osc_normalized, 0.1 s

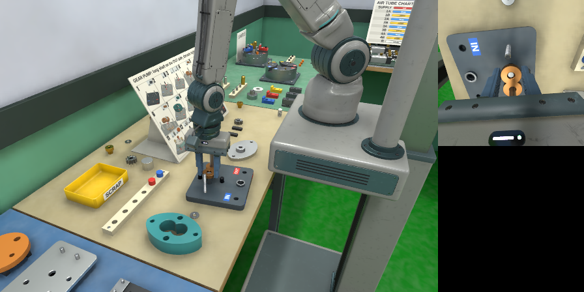R 327 238 61, 0 0 -100, 99 15 0, 35. Base. Camera 33 831 550, 35 -78 -52, -92 -40 0

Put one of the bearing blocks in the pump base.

[-0.002, 0.003, -0.016, 0.000, 0.000, 0.000, 0.53, 0.000, 0.000, 0.000]
